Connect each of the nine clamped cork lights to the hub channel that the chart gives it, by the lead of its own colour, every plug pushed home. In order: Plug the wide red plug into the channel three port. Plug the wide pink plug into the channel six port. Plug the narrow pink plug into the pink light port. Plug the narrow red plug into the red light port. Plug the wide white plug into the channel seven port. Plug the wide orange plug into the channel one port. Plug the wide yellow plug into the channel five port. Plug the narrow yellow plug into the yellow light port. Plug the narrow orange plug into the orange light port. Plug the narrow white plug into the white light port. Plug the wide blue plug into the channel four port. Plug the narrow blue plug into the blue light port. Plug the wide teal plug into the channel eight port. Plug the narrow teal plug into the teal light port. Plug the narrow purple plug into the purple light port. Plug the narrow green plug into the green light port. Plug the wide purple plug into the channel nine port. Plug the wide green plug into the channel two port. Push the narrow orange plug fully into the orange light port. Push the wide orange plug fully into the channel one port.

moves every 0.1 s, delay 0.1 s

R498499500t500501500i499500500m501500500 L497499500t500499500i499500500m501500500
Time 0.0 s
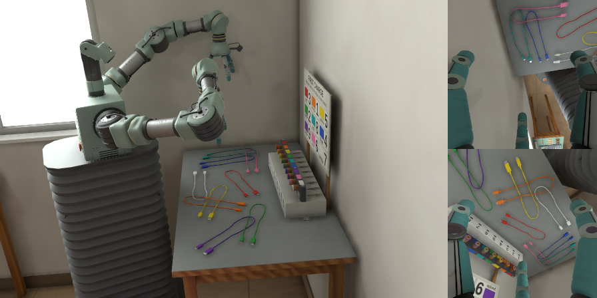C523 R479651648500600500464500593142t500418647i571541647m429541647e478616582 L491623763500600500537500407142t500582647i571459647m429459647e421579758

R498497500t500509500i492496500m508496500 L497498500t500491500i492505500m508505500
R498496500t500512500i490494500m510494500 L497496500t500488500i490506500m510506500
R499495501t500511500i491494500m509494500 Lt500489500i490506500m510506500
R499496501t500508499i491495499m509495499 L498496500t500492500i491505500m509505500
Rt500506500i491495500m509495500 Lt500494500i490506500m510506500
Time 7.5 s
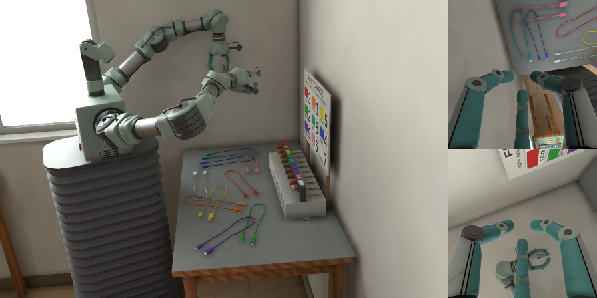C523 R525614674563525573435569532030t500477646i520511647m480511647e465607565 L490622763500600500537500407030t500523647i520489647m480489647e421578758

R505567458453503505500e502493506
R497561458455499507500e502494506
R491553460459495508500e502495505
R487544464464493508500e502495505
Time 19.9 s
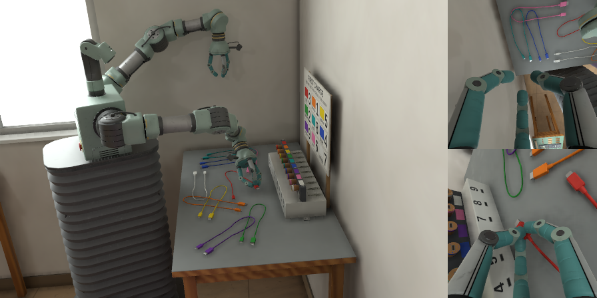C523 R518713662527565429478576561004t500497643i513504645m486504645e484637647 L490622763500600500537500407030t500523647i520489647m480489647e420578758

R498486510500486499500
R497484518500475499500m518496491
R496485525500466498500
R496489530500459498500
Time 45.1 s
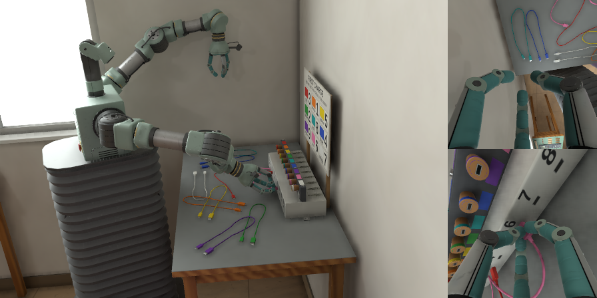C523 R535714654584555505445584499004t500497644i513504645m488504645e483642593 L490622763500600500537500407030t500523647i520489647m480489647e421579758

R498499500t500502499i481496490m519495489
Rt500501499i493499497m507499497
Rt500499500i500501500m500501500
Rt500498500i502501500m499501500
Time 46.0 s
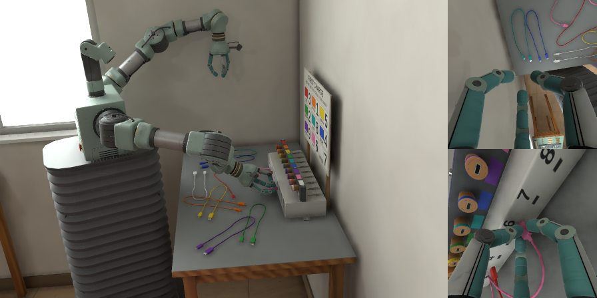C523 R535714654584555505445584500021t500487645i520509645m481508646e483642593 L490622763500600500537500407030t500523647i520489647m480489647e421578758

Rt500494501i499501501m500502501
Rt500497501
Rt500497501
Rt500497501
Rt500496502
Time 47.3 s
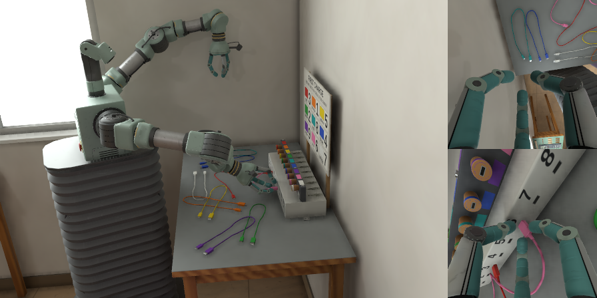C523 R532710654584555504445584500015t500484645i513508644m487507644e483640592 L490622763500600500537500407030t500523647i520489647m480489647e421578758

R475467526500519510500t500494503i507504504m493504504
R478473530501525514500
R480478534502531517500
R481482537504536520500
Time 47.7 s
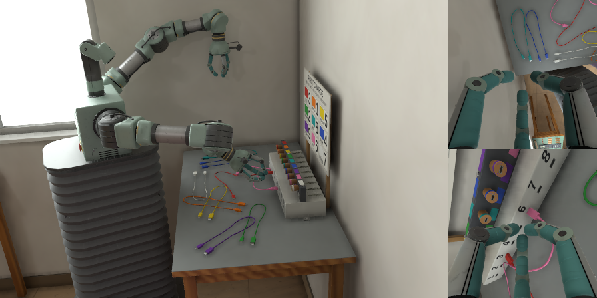C523 R525701661577563489438577513018t500482646i515508645m486508646e487632607 L490622763500600500537500407030t500523647i520489647m480489647e421579758

R480484541507540521500
R480487543511544522500
R479490545514546521500
R480493545517548520500
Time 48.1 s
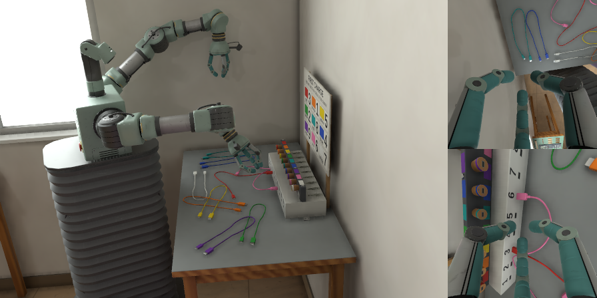C523 R519697672551580467435561547023t500480647i517510646m483509647e487624629 L490622763500600500537500407030t500523647i520489647m480489647e421578758

R481496545520548517500
R482499543522548515500
R483503542523548512500
R483507540524548509500
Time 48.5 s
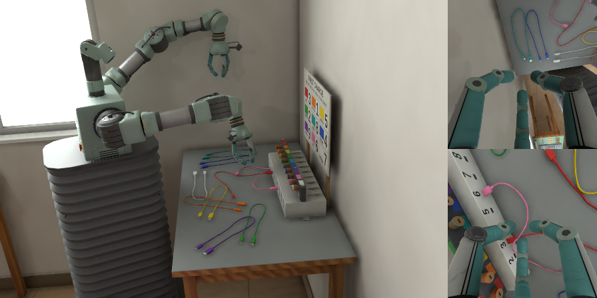C523 R513697687517593468462536585023t500480647i517510646m483509647e485623640 L490622763500600500537500407030t500523647i520489647m480489647e421578758

R484511539525548505500
R484516538525546502500
R485522534522541499500
R487527529518534498500
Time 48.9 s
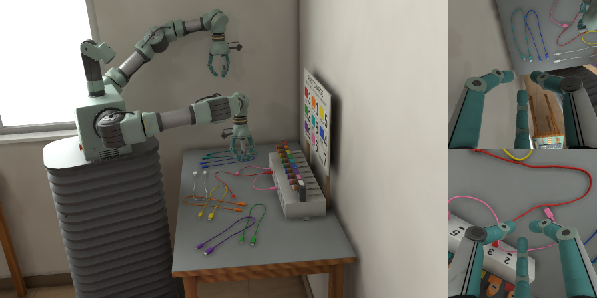C523 R508701700500599490509510599023t500480647i517510646m483509647e485627641 L490622763500600500537500407030t500523647i520489647m480489647e420578758

R490527521512523498500
R494525512507513499500
R496517506504506499500
hold
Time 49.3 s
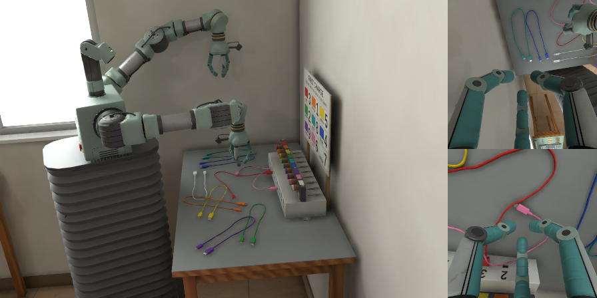C523 R505710707501600502534498594023t500480647i517510646m483509647e486632640 L490622763500600500537500407030t500523647i520489647m480489647e421578758

hold
hold
hold
hold
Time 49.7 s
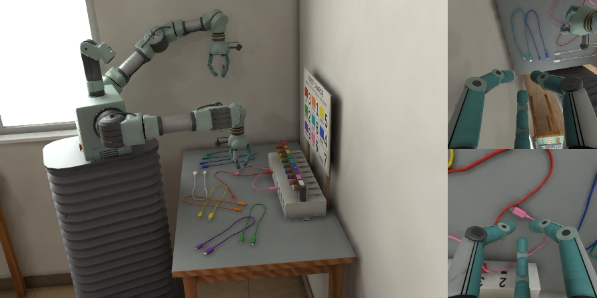C523 R505712708501600504535496593023t500480647i517510646m483509647e486633640 L490622763500600500537500407030t500523647i520489647m480489647e421578758

R499499499
R499499498
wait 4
R497502500489500504500
R494505500479500508500
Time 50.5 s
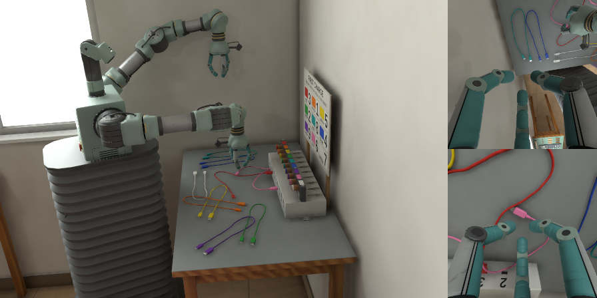C523 R505712707501600503535496593023t500480647i517510646m483509647e485633641 L490622763500600500537500407030t500523647i520489647m480489647e421578758

R491507501473500510500
R490507502472499510500
R491508502476499508500
R493512501
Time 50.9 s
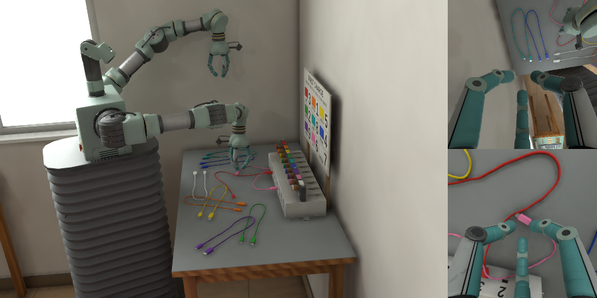C523 R503715707491597476534525591023t500480647i517510646m483509647e477637662 L490622763500600500537500407030t500523647i520489647m480489647e421578758

R495514499
R497514498
R498510496499500500500
R497505493
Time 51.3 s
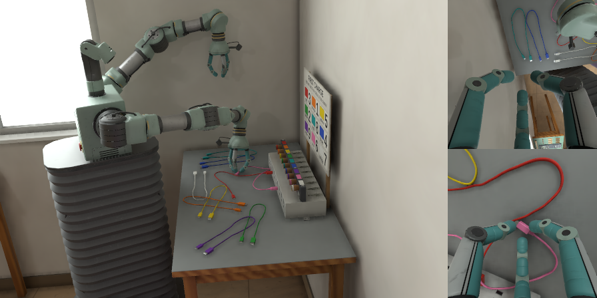C523 R501719707488594467533535588023t500480647i517510646m483509647e473643668 L490622763500600500537500407030t500523647i520489647m480489647e420578758

R496502490
R494501486
R493500483i500500501
R493500481m499501501
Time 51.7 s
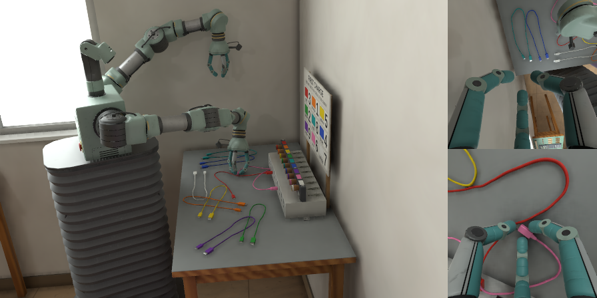C523 R500720704488593467533535588022t500480647i517510646m484509646e476641664 L490622763500600500537500407030t500523647i520489647m480489647e421578758

R493500481m498502501
R494500483i502501501
R496500490
R500500503i502501501m497501501
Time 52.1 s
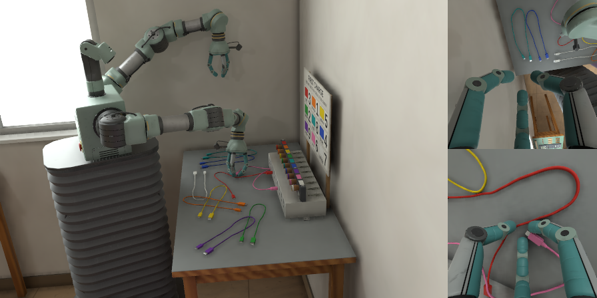C523 R499720700488594467533535588022t500480647i516509646m484510646e479639658 L490622763500600500537500407030t500523647i520489647m480489647e421578758

R505500514i502501501
R507500523
R507499522
R503499515i502503501
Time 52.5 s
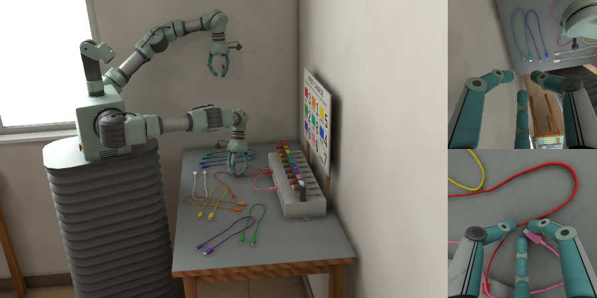C523 R501720704488593467533536588023t500480647i517508646m482509646e475642666 L490622763500600500537500407030t500523647i520489647m480489647e421578758

R501499507m499503501
hold
Ri501503501m499503501
Ri501504501
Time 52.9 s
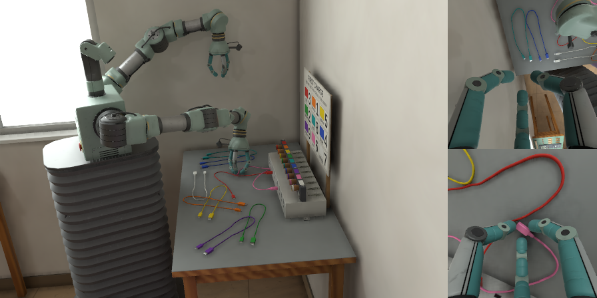C523 R502719707488593466533536587024t500480647i518509647m482509646e472644669 L490622763500600500537500407030t500523647i520489647m480489647e421578758

Rm499503501
R498500498503500499500
R498501497508501497500
R497502495515501495500i501504501e526485458
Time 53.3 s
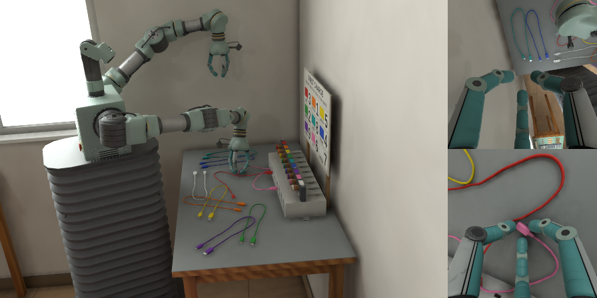C523 R502719707488594467533535588024t500480647i517509647m482510646e474643667 L490622763500600500537500407030t500523647i520489647m480489647e421578758

R497502494521501493500e530482443
R496503494525501492500
R496503494526500491500m499504502
R496503496522500492500
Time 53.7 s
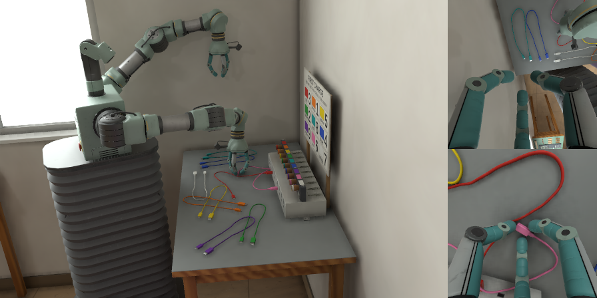C523 R501720706496599487535513593024t500480647i518509646m483509646e483637648 L490622763500600500537500407030t500523647i520489647m480489647e421578758

R497504498515500495500i501505502m499504502
R498506500t500501500i499499500m502499500
Rt500506498i491493496m509493495
Rt500512495i484488490m517488490
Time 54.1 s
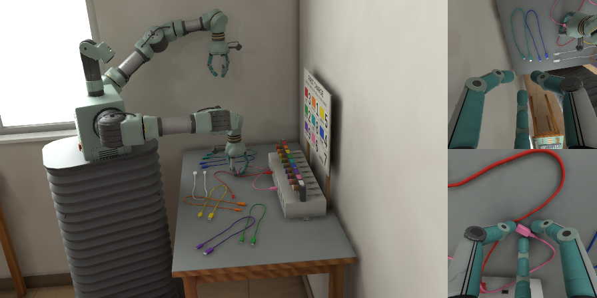C523 R501720706502600503536497593025t500481646i518512648m483512648e485636640 L490622763500600500537500407030t500523647i520489647m480489647e421578758

Rt500517492i479486486m521487486
Ri483490489m517490489
Ri484492491m516492490
R498502501t500510495
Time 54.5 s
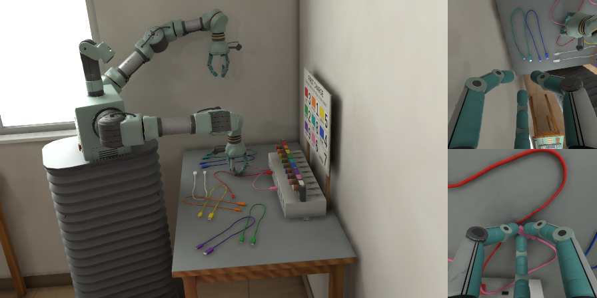C523 R501721706501600503536497593008t500487643i511503643m489504643e485637640 L490622763500600500537500407030t500523647i520489647m480489647e421578758

R498497500t500511495
R498492500
R498487500
R499483500
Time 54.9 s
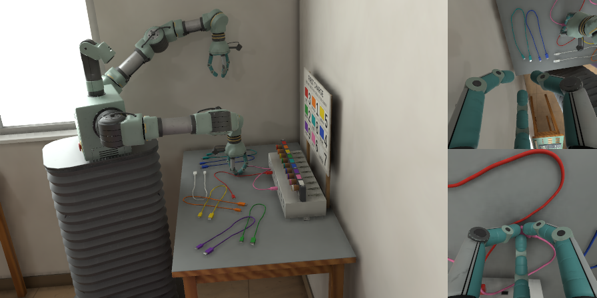C523 R501720706501600503536496593006t500489643i511503643m489504643e486636639 L490622763500600500537500407030t500523647i520489647m480489647e421578758

R498481499
R499484499
hold
hold
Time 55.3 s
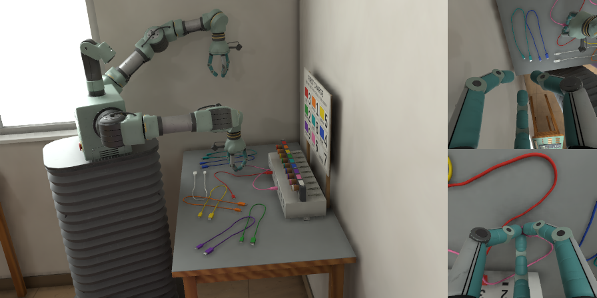C523 R501715706501600504536496593006t500490642i511503643m489504643e486633638 L490622763500600500537500407030t500523647i520489647m480489647e420578758

hold
R499498500
hold
hold
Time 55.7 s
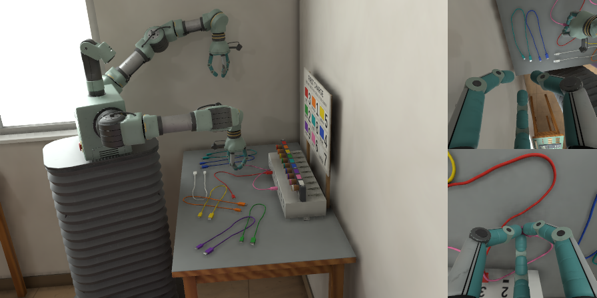C523 R501715706501600504536496593006t500490642i511503643m489504643e486632638 L490622763500600500537500407030t500523647i520489647m480489647e420578758

R501500506500497500500
R503502512500494500500
R505504517500492500500
R506506518500492500500
R505509514500494500500
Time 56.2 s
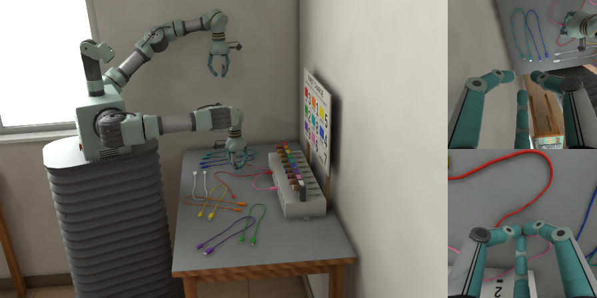C523 R502715710501600504530496595006t500490642i511503643m489504643e485635643 L490622763500600500537500407030t500523647i520489647m480489647e420578758

R503512509
R501512505
R500510502t500507496m515494491
R499506500t500503499i490497495m510497495
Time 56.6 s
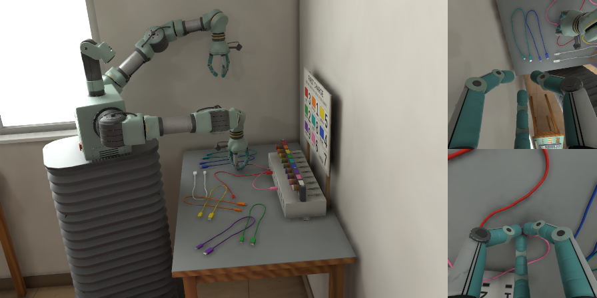C523 R504719713500600504527496596006t500490642i511503643m489504643e484639646 L490622763500600500537500407030t500523647i520489647m480489647e420578758

Rt500496502i499502500m501502500
Rt500491503i506507503m494506503
Rt500490504i507508504m493508504
R499500499t500493503i508508504m492508504
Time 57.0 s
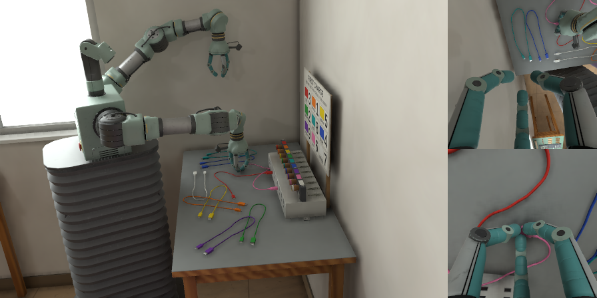C523 R503720713501600504526496596013t500484645i513506644m487506644e484639646 L490622763500600500537500407030t500523647i520489647m480489647e420578758

Ri504503502
Ri501500500m499501500
Rt500497501
R499499499t500496501m501499500
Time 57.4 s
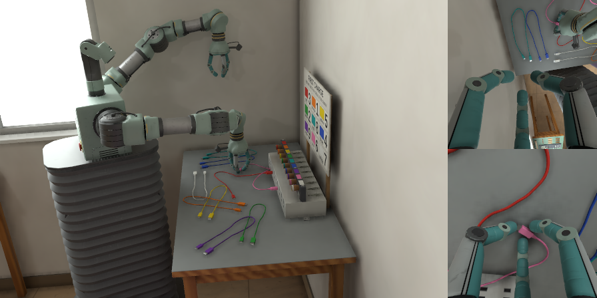C523 R504720713501600504526496596024t500482646i518510647m482511647e484639647 L490622763500600500537500407030t500523647i520489647m480489647e421578758

R499495499
R499491499500501500500
R500489503500507499500t500497501
R501491507500513499500t500501500
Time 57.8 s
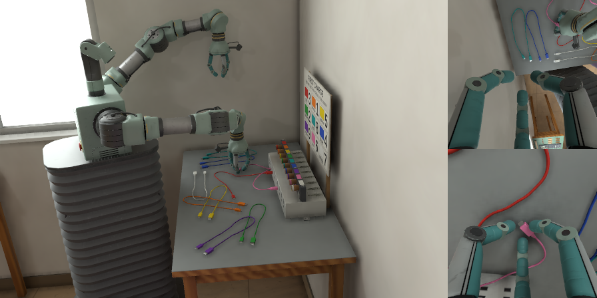C523 R504719713501600504527496596025t500478647i518510647m483510647e484638647 L490622763500600500537500407030t500523647i520489647m480489647e420578758

R500495507500513499500
R500499504
R500503501
R499507500
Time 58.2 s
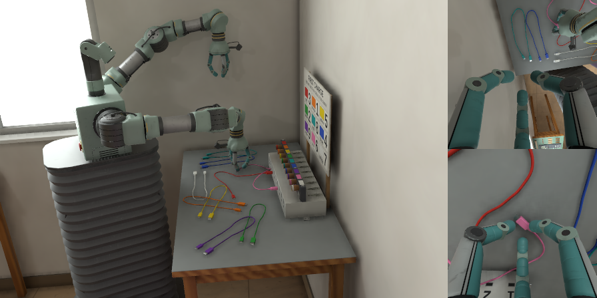C523 R504718715502600503538496592024t500480647i518510647m483510647e483637649 L490622763500600500537500407030t500523647i520489647m480489647e420578758

R499509499
R499509499t500504500i497498500m503498500
R499506499t500505498i494496497m507496497
Rt500506497i492496496m508495496
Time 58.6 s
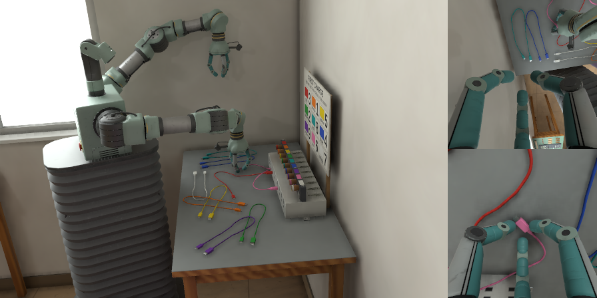C523 R504720715502600503539496592022t500481647i517510647m484510647e483639649 L490622763500600500537500407030t500523647i520489647m480489647e420578758

R499500500t500507497i491495496m508495496
R499494500t500506498i493496497m506496497
R499488500t500506499i493495497m505498498
R499483499t500506498i492494496m507498497
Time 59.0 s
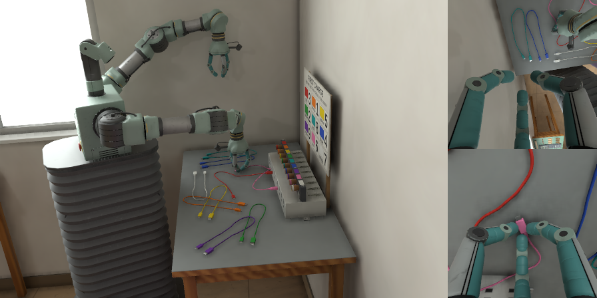C523 R504720715502600503539496592011t500486645i512508645m490505644e483638649 L490622763500600500537500407030t500523647i520489647m480489647e421578758

R499482499t500505498i491493495m508498497
R498483498t500505498i492495496m506497497
R499488499t500506497m505497497
Rt500507497i492495495m505497497
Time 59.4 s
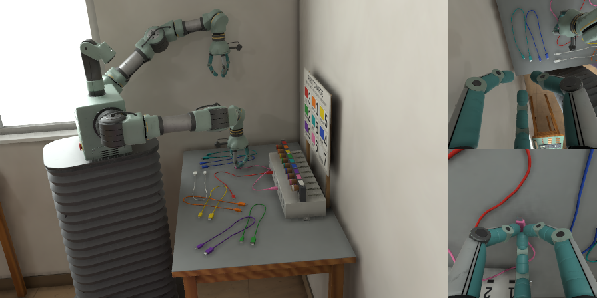C523 R504715715502600503539496592002t500488644i508505643m495503642e483635648 L490622763500600500537500407030t500523647i520489647m480489647e420578758

Rt500508496i491494494m506497496
Ri490493494m506497496
R499498499t500509495i490492493m507497495
Ri489491492m508496495
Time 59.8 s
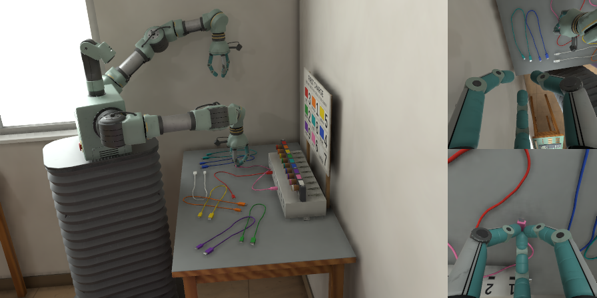C523 R504715715502600503539496592000t500489644i507507643m496501641e483635648 L490622763500600500537500407030t500523647i520489647m480489647e420578758

Rt500510494i489491491m509496494
R498499500500501500500t500511494i488490491
R494500505500505500500e497501510
R489503512500509500500e494500517
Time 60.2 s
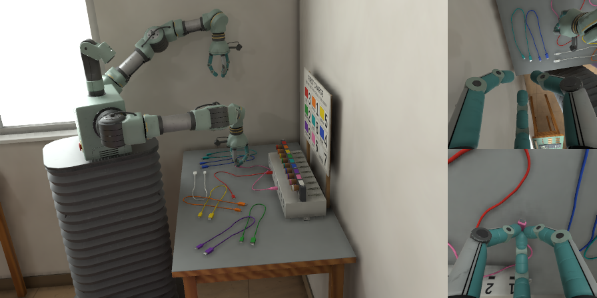C523 R504715715502600503539496592000t500489644i506507643m496500640e483635649 L490622763500600500537500407030t500523647i520489647m480489647e420578758

R486504517500513500500
R484505520500514500500
R483505520500515500500
R483506520500514500500t500510494
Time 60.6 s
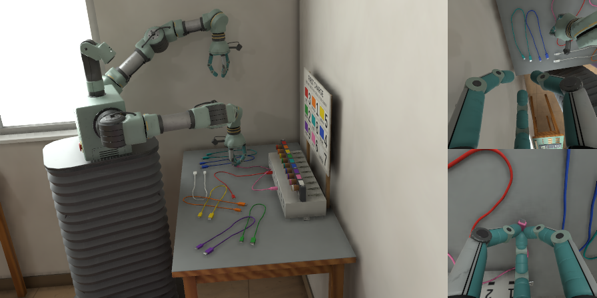C523 R500716721502600503551496586000t500489644i505507643m496500640e481634655 L490622763500600500537500407030t500523647i520489647m480489647e421578758

R487508516500511500500
R491510510
R495508505t500505497i495493496m503500498
Rt500495501i506500501m493506503
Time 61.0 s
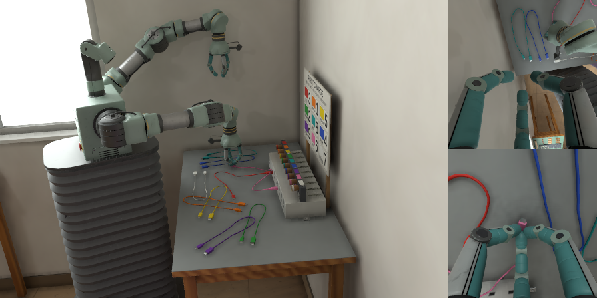C523 R496719726502600502560497580000t500489644i506507643m496500640e479636660 L490622763500600500537500407030t500523647i520489647m480489647e421578758

Rt500489503i513504504m485510506
R498501499t500487503i513505504m485510506
Rt500489503m487508505
Rt500496501i505502501m488508505
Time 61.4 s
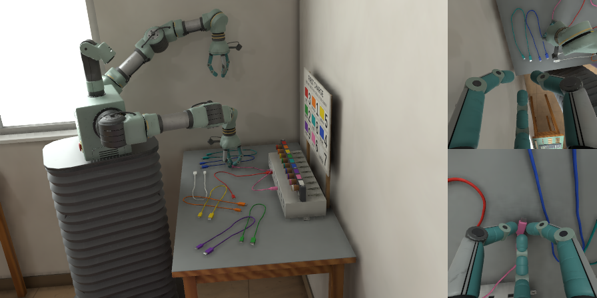C523 R496720726503600503560496580024t500477646i518511646m486508644e478636660 L490622763500600500537500407030t500523647i520489647m480489647e421578758

Rm491506503
Rt500501500m494504502
hold
hold
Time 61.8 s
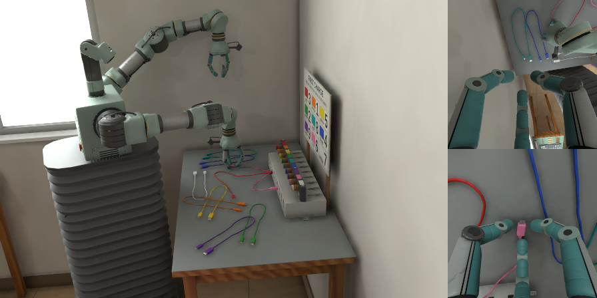C523 R496720726502600502560497580030t500477647i520511647m480512646e478637660 L490622763500600500537500407030t500523647i520489647m480489647e421578758

R502487502t500502499i498499499m501500500
R505475504501503500500t500508497i491495496m508495497
R505463502501516500500t500502499i499499499m501499499
R503460496501531500500t500507498i492496497m508495497
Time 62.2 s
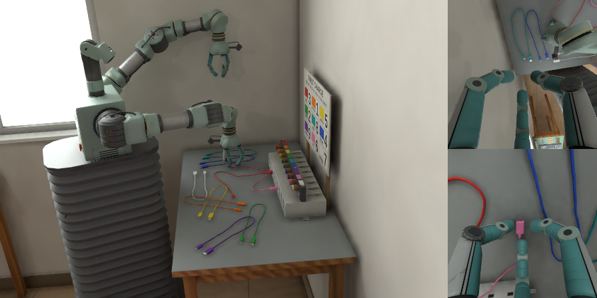C523 R497716727503600503562496579022t500481645i516509645m483510645e478634661 L490622763500600500537500407030t500523647i520489647m480489647e421578758

R500466491500544501500t500498502i502501503m499501502
R499475488500551501500t500502499i497498499m504498499e499470498
R499486489500554501500t500497502i504502502m498502502
R500494490500554500500t500498501
